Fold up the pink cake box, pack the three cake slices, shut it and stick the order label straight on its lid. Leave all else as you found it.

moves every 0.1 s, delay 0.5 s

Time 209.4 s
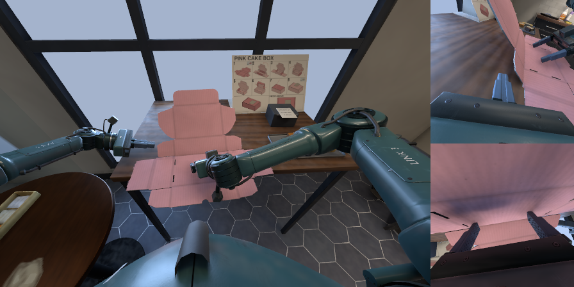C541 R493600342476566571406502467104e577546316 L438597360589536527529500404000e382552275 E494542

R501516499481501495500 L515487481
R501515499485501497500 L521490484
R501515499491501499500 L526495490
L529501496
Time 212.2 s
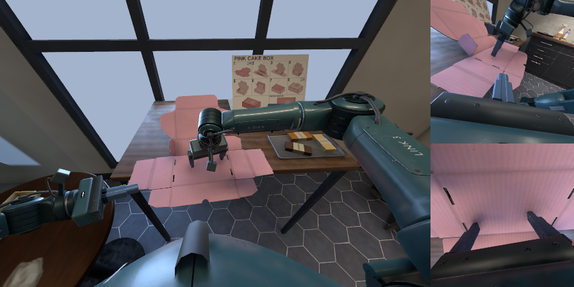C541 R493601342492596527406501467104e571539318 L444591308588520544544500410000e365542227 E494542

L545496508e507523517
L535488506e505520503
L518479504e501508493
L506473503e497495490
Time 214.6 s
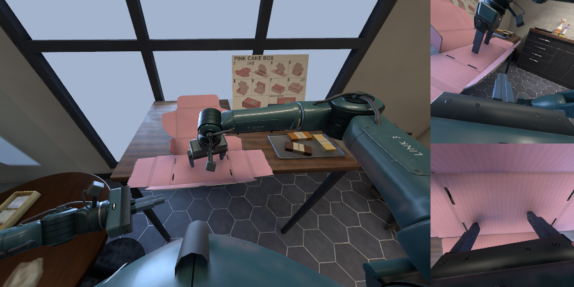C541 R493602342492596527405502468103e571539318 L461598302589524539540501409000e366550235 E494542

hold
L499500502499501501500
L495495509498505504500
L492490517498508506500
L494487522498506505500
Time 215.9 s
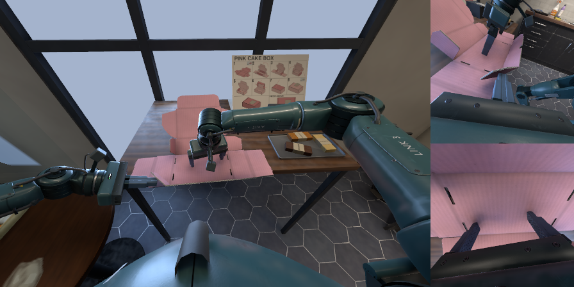C541 R493601342492596527405502468103e571539318 L456592313589538526528500404000e366545242 E494542

L518514493e505502512
L509507495e501502503
L501496497e498499496
L491480495e493488486
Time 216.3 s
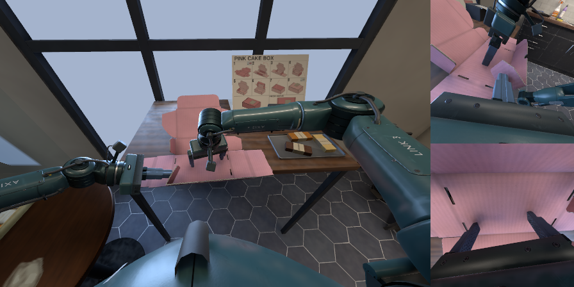C541 R493602342492596527405502468103e571539318 L467592320589537526528500404000e369547252 E494542

L482468491
L472468489503501502500
L464475489507504505500
L457487495515508510500
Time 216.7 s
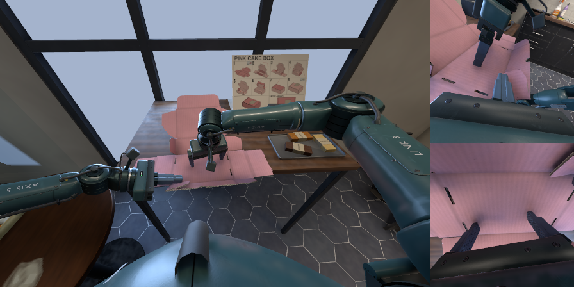C541 R493601342492596527405502468103e571538318 L473595318589537526528500404000e371548258 E494542

L453498503522511514500
L451504506525512517500
L452507506525512518500
L454514506525513517500
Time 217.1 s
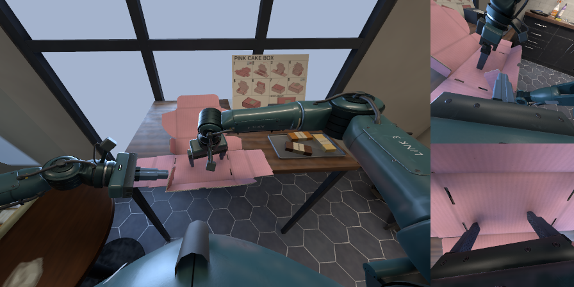C541 R493601342492596527405501468103e571538318 L463583313588539526527504404000e367542247 E494542

L459522505524512516500
L464532503523511515500
L471541501521510514500
L483548501515508511500
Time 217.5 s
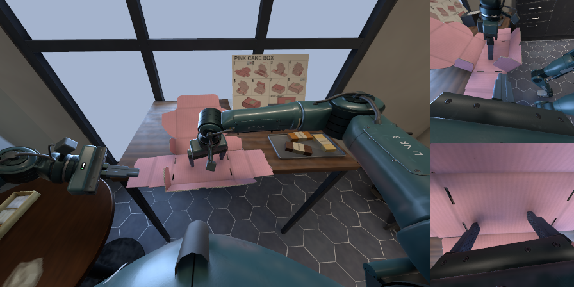C541 R493601342492596527405501468103e571538318 L446581313584547527510535407000e365540233 E494542

L496549502509505507500
L515537504504502503500
L528519507e500503521
L530499507
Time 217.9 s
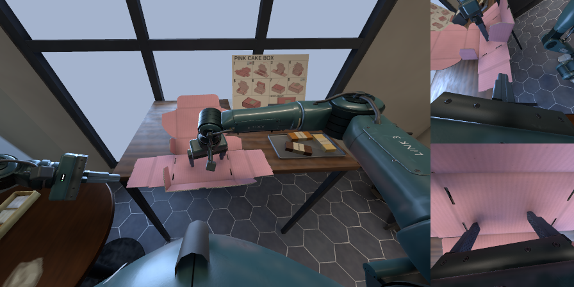C541 R493601342492596527405501468103e571538318 L425592315575557533480568430000e365539227 E494542

L524482508
L517473507
L511468507
L510467508
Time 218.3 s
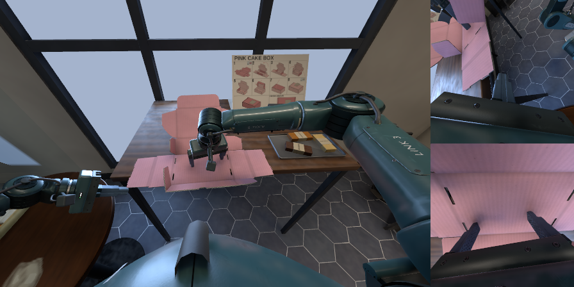C541 R493601342492596527405502468103e571538318 L427610316573559536470574440000e365542232 E494542

L512467510
L516469510501501502500
L519472511503503504500
L523475511504504507500
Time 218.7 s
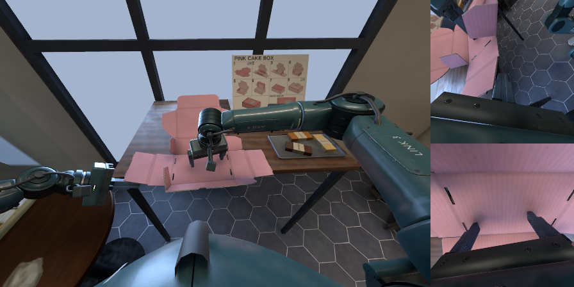C541 R493601342492596527405501468103e571538318 L437602318572559536469574440000e365541237 E494542

L526478512504504510500
L529481511504505514500e510481536
L530486511504506517500
L532491510504508519500
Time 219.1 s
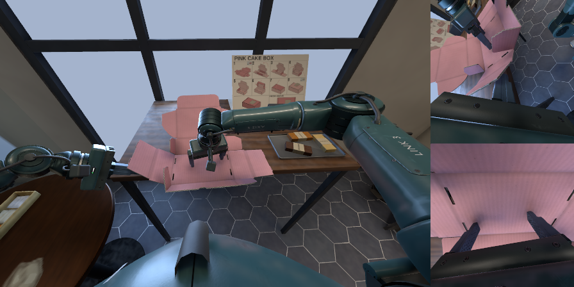C541 R493601342492596527405502468103e571538318 L443587322571560536467574441000e366539238 E494542

L530496508504508518500
L518499506502504511500
L506500503
hold
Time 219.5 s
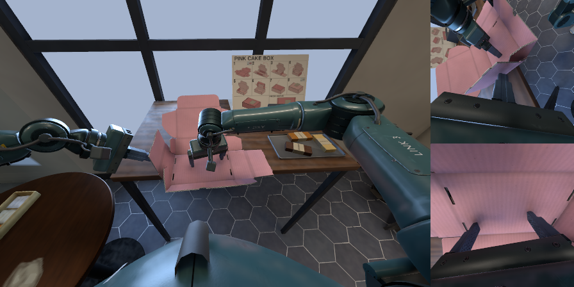C541 R493602342492596527405502468103e571539318 L454578326562570535449570449000e368534250 E494542

hold
hold
L495483499493493497500
L491466496485485494500
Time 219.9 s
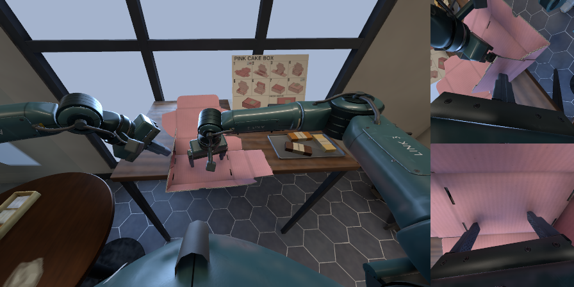C541 R493602342492596527405502468103e570539318 L464576328548581533431559457000e376525267 E494542

L495472488480481492500e498488491
L500487479478480491540e498491491
L504499472477479491540
L508508470476478491540
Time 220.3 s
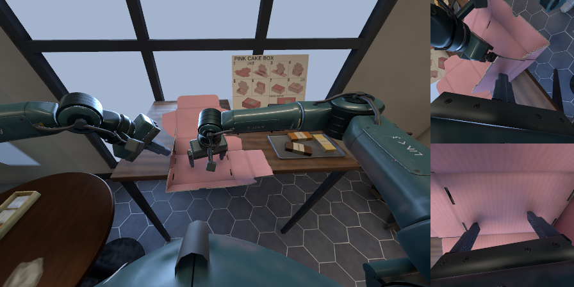C541 R493602342492596527405502468103e571539318 L464576328549581533432559457000e376525267 E494542

L516520475476477491537
L523531481477477490500
L528538486477478491500
L528539490479480492500e510507522
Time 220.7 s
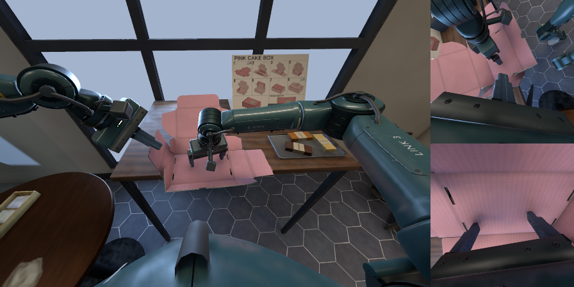C541 R493601342492596527405501468103e571538318 L462564323550583524454549426000e375520263 E494542

L522538495486487494500e510507520
L514535500494494497500e511508518
L507525506498498499500
L504513510499499500489
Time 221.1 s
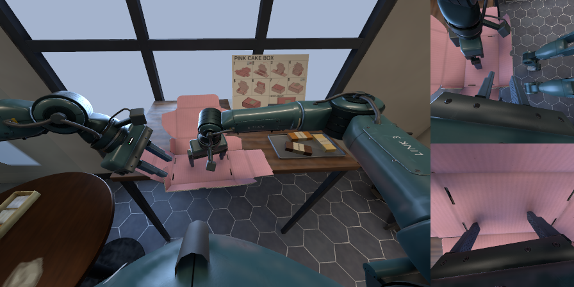C541 R493601342492596527405501468103e571538318 L469573311556582513489522403034e375522263 E494542

L501502514
L499496515500500500482
L497497519
L498500518501500501488
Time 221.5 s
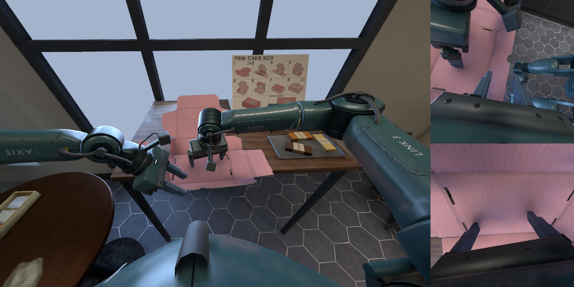C541 R493601342492596527405502468103e571538318 L479590308561579507511500401044e380526273 E494542

L499500514
L499500509500500500485
hold
hold
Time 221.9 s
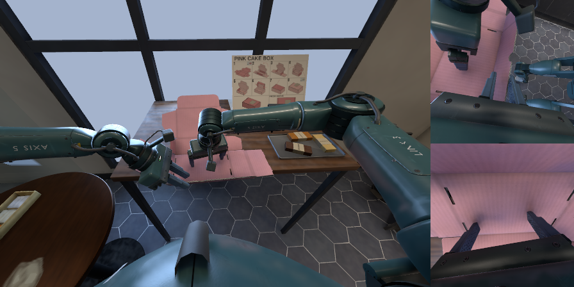C541 R493601343492596527405501468103e571539318 L479591313562579506511499401023e381527276 E494542

hold
R502513497
R503505497
R507493498
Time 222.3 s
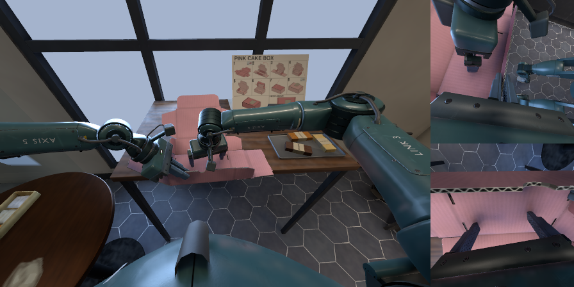C541 R493601342492596527405502468103e571538318 L479590318561579506511500401003e382528277 E494542

R515475497
R519459497498501502460
R523461496495506504460
R524470496491513507460
R523482496486519510466
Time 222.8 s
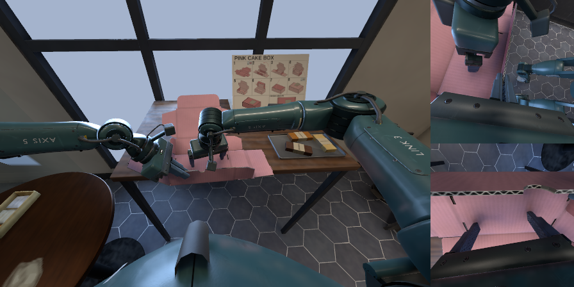C541 R494601342493596526405501467104e571538317 L479590318561579506510500401003e383528277 E494542

R522490496482524512500
R522493496480526514500e531508485
R522493495480526515500e532507482
R522493495480527515500
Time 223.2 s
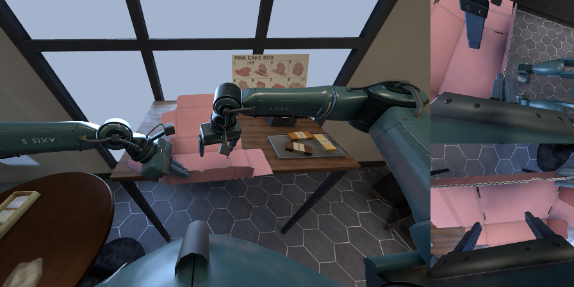C541 R503586340489597521404495474090e581532315 L479590318561579507511500401003e382528277 E494542

R522494496480527515500
R520495496480526515500
R517497495480525515500
R513500493480525516500
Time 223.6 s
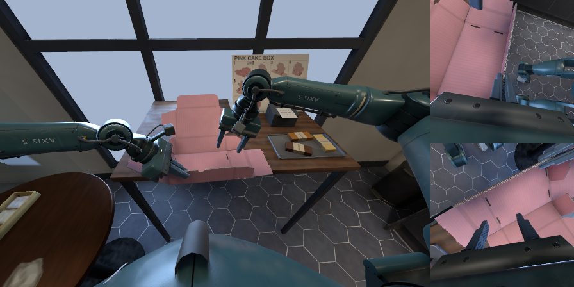C541 R511582338476597504403476508060e594534309 L479591318561579507511500401003e382528276 E494542

R511502493480525518500
R510504493480524518500
R508505492481523518500
R507506492481523519500
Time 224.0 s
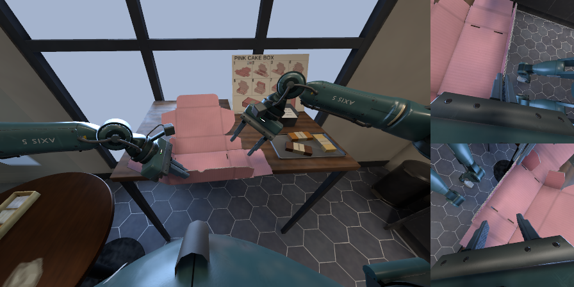C541 R521578336452587490424465555060e608539299 L478590318561579507511500401003e382528276 E494542

R507505493481522519500
R507505494483520516500
R505504495486516512500
R503503497492509507500
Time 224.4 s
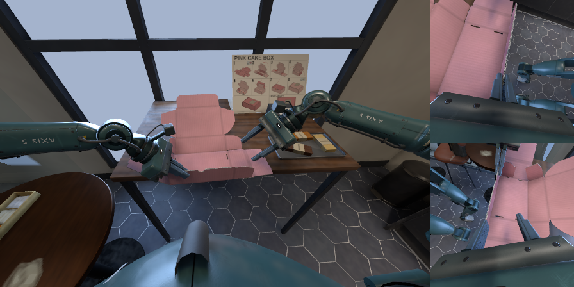C541 R526579333424565490465474590060e619544286 L478590318561579507511500401003e382528276 E494542

R501501499
hold
R500500500500500500500
hold
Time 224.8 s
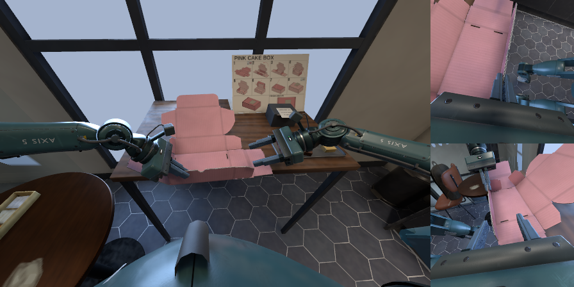C541 R529582329409541503501495600060e627547273 L478590318561579507511500401003e382528276 E494542

hold
hold
hold
L500500499
hold
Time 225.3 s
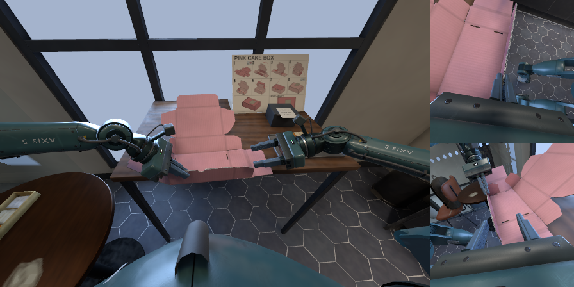C541 R530582329408538506506500600060e628547269 L478590318561579507511500401003e382528277 E494542

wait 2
R499500495500502500500 L498500500500502500500
R497502491500503500500 L497500500500505500500
R493514492500493500500 L498500500499504500500
R489525496500482500500e486515528 L499501500
R489526503500480500500e481518534
R490520510500483500500e479516533
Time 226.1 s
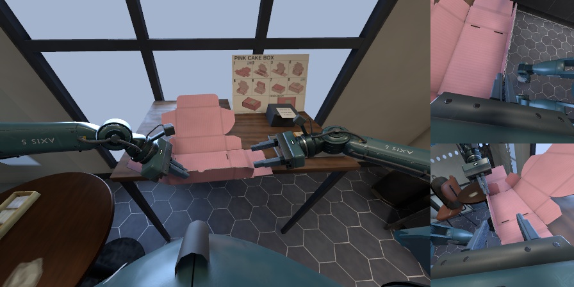C541 R530582329408538506506500600060e628547269 L478590318561579507511500401003e382528276 E494542

R491511519500491500500
R490503525
R485500524
R479500520
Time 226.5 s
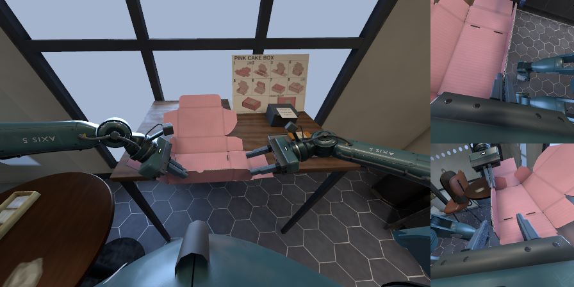C541 R526589326408537492491500600060e626550273 L477590317561579504506500400003e382529276 E494542

R474500511
R471500502500500500500
R472500493
R475500486
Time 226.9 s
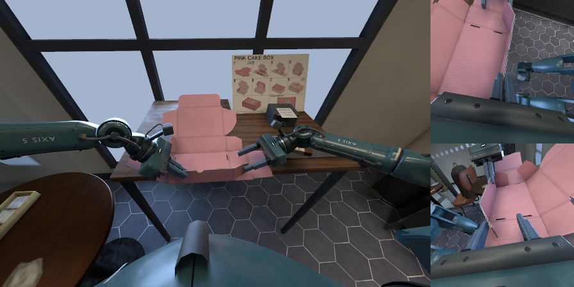C541 R522593335409537481480500598061e617555286 L477590318561579505507500400003e382529276 E494542

R483500484
R491499487
R500496499
R508492511
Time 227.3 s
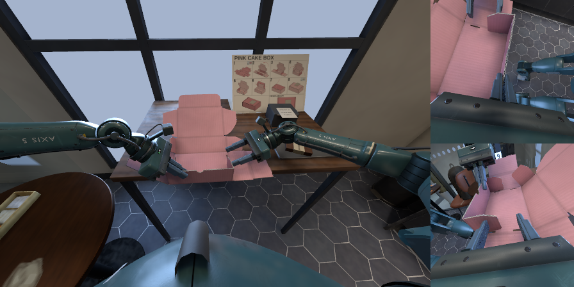C541 R510593338409537481479500598060e610558293 L477590318561579504507500400003e382529276 E494542

R520483518500501500500e505489499
R531476518500503500500e512484493
R542478517500509500500e523484479
R548486516500516500482
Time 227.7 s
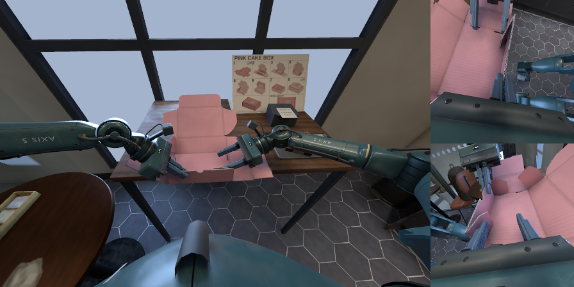C541 R504593332409538481479500598060e609558294 L477590317561579504506500400003e382529276 E494542

R546496519500519500500
R540504525500518500500
R527513535500511500500
R513521542
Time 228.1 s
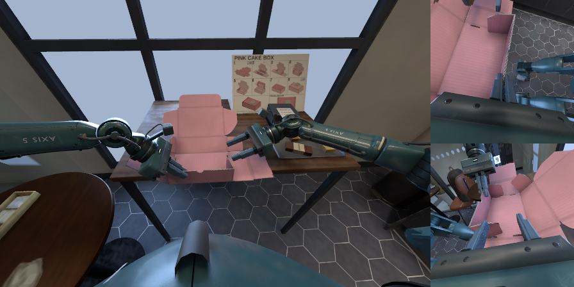C541 R512586339409538483482500598060e612554293 L477590317561579504506500400003e382529276 E494542

R501529536
R493533524
R481527512e482512517
R472517504500501500500
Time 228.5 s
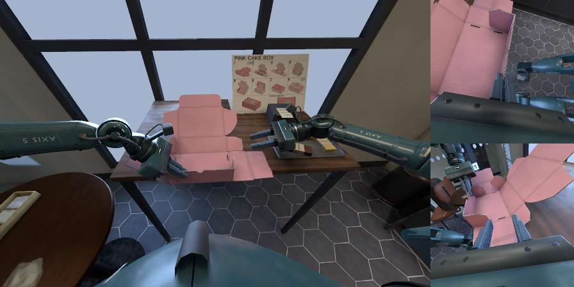C541 R534584350408538509510500600042e622550281 L477590318561579504506500400003e382529276 E494542

R474505495
R480496487
R489489481
R493485476
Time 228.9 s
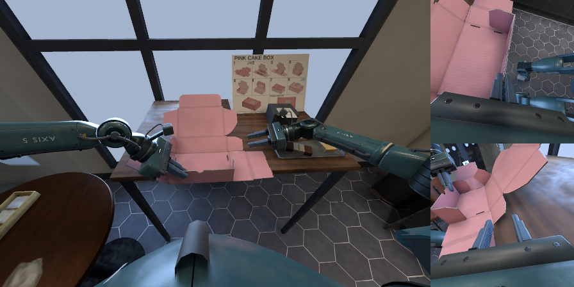C541 R533596363408537510510500599042e614557290 L477590318561579504506500400003e382529276 E494542

R490485476
R485486479
R479491483
R474497487
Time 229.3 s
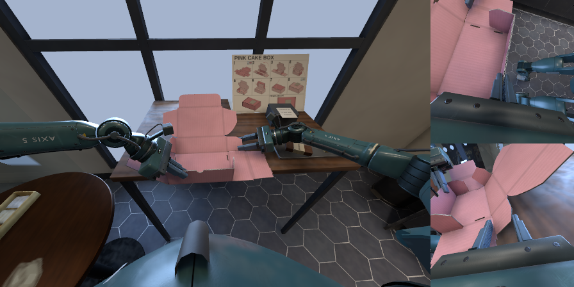C541 R523597360408537511512500599043e611559292 L477590317561579504506500400003e382529276 E494542

R472504492
R472509496
R476515502
R482518505
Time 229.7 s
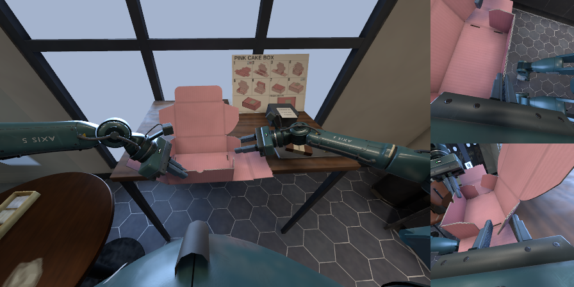C541 R518591350408537511512500599043e616555288 L477590318561579504506500400003e382529276 E494542

R491512505
R499500504e497497504
R507483509
R515468515
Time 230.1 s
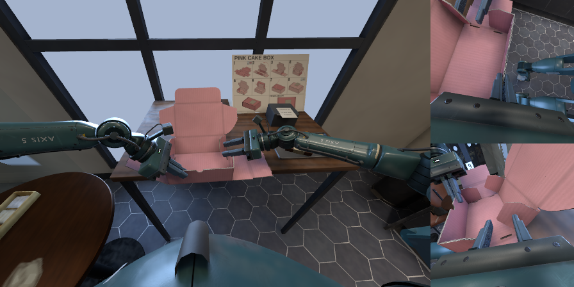C541 R506593348408537511511500599043e612556292 L477590318561579505507500400003e382528276 E494542

R525466517500499501500
R531469515500498503520
R530476505500495508500
R523482495498492513500
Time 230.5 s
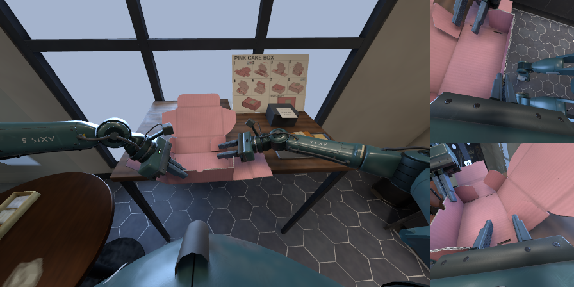C541 R503596350408537510511500599042e608559295 L477590318561579505507500400003e382529276 E494542

R505490496491494514500
R488497502484496512500
R480502505481497509500
R481504505482499507500
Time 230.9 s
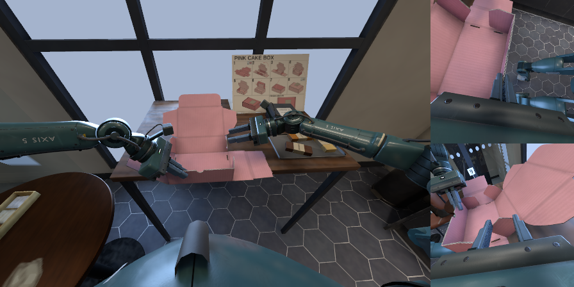C541 R514581356406534508509500600049e611553294 L477590318561579504507500400003e382529276 E494542

R488502503490500504500
R496501502497500501500
Re500496502
hold
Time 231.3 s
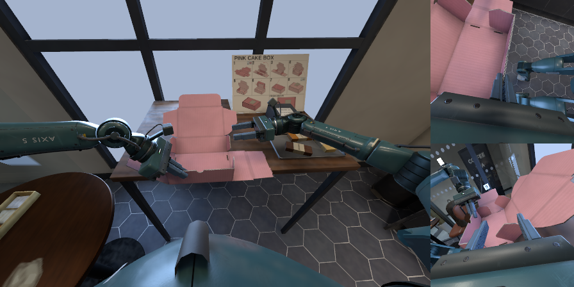C541 R515578355401516496499518598062e610558294 L477590318561579504506500400003e382529276 E494542

R500500500
R499502500498500500500
R498509504488501499500
R496515506479501499500
